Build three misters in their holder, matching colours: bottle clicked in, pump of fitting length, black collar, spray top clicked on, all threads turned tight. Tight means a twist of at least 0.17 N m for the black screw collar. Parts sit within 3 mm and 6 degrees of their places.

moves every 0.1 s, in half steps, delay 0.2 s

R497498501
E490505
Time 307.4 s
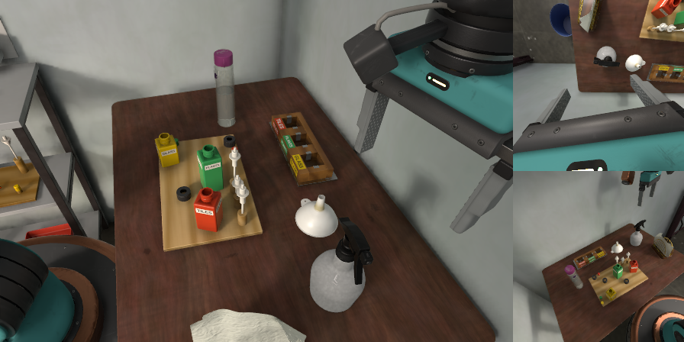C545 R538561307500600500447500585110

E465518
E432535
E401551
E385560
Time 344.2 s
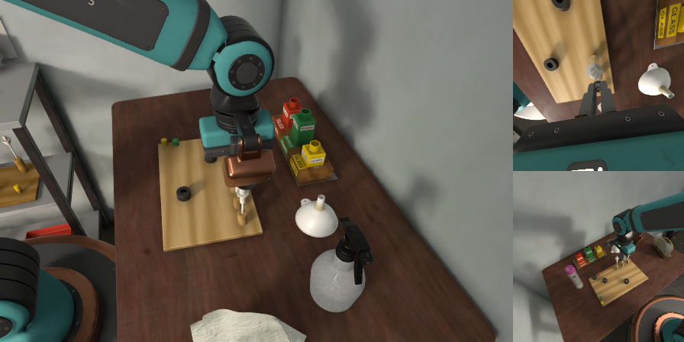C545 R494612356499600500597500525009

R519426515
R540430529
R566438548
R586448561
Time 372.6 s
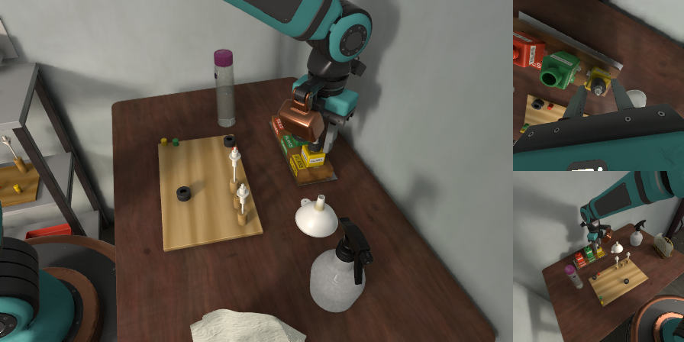C545 R532612383500600500580500440045

R460434460
R436442433
R417452415
R405462401
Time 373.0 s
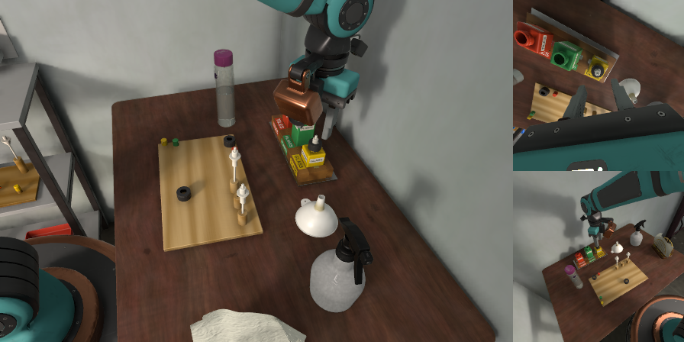C545 R528601379500600500580500440045

R401472397
R401482397
R405490402
R417500415
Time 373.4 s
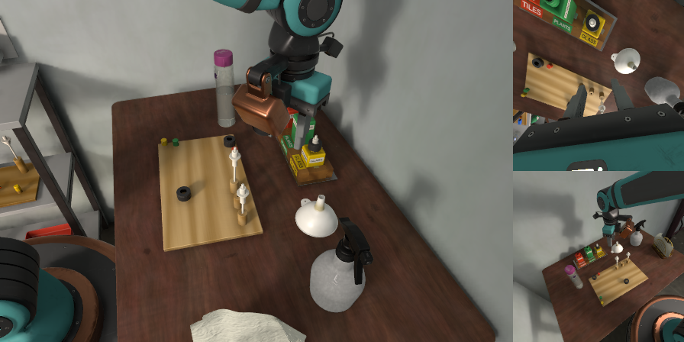C545 R512595363500600501580501440045

R432510431
R454518455
R474520475
R489514488
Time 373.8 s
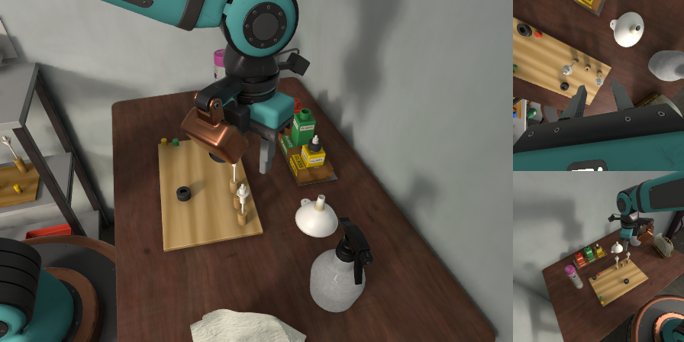C545 R498595348500600501580501440045

hold
hold
hold
R497512500499500498488
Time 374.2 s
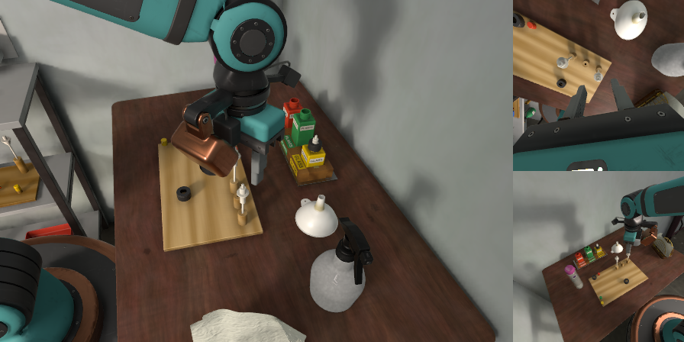C545 R496598346500600500580500440045

R497528500
R497544500
R498548501
R497542500
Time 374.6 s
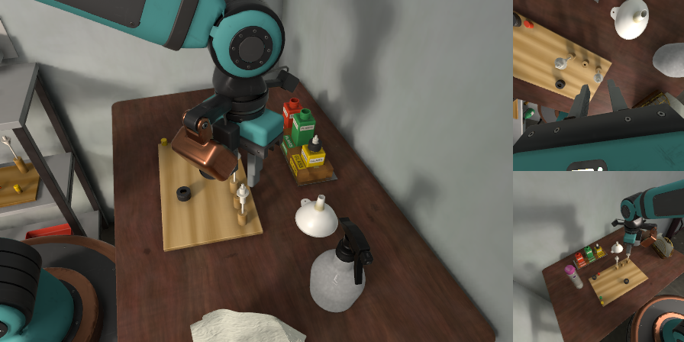C545 R496601346500600500580500440033

R497528500
R497514500
hold
hold
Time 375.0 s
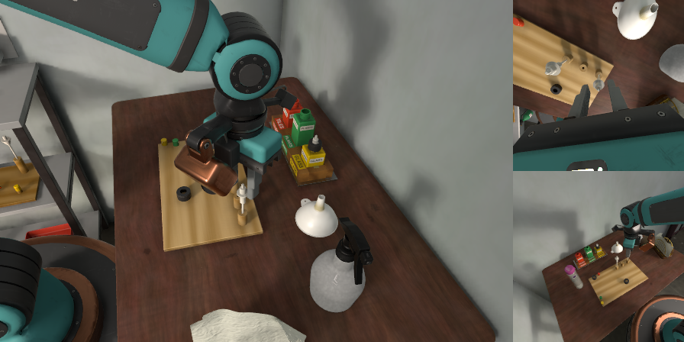C545 R496608346500600500580500440033

hold
R499498498500500500467
hold
hold
hold
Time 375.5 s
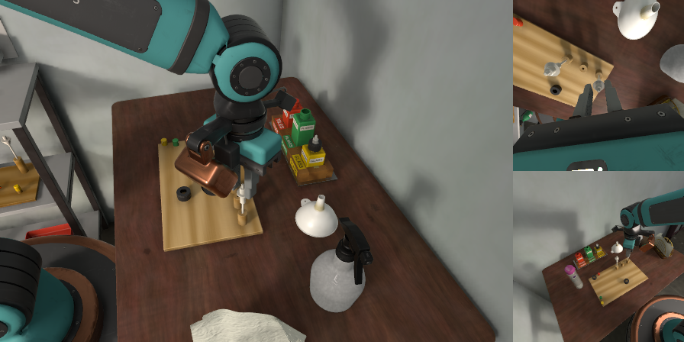C545 R496608346500600500580500440012

R500496500
R500484500
R498470501
R498450501
R500434507
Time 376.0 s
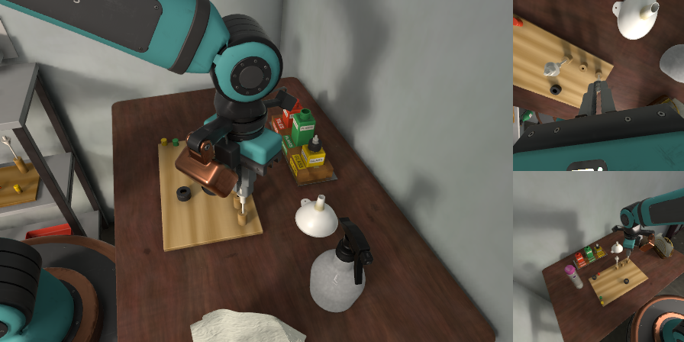C545 R496608346500600500580500440009

R509428528
R521430555
R533440585503500500500
R542450606
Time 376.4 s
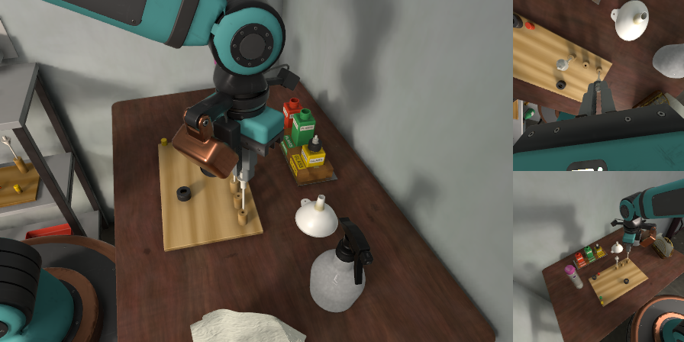C545 R496599347500600500580500440009

R545458621
R547464627
R547468627
R548472629503500498500
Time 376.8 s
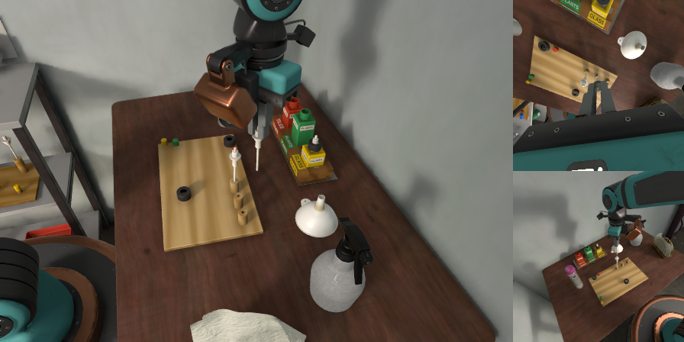C545 R503589364500600500580500440009

R548474629
R548474629
R547478627
R546484625504500499500
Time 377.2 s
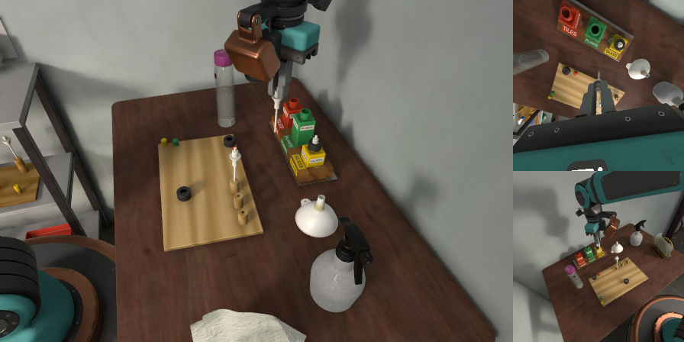C545 R512584386501600500580500440009

R541494612
R534504592
R524512562
R514516535
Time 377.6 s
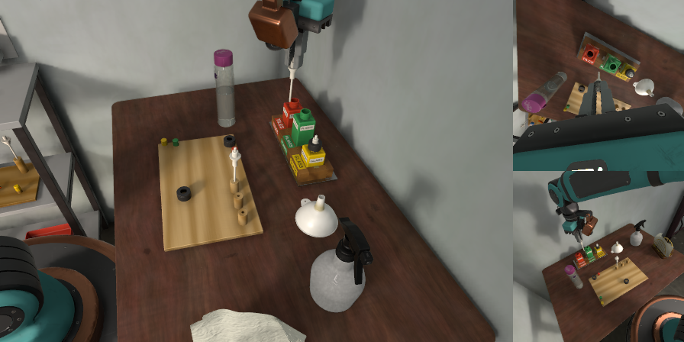C545 R520581408501600502580500440009

R505512514
hold
hold
hold
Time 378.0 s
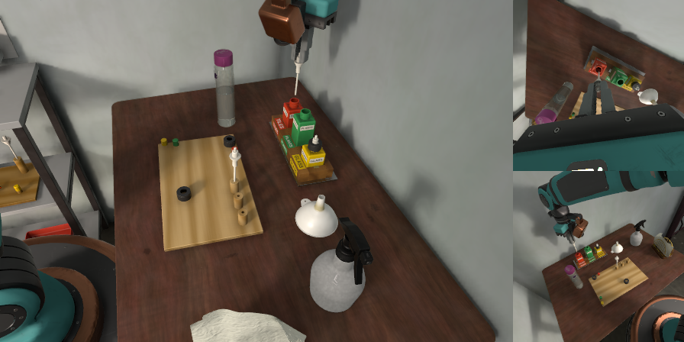C545 R523584416501600502580501440009

R499512498
R497530500
R497554500
R500572500
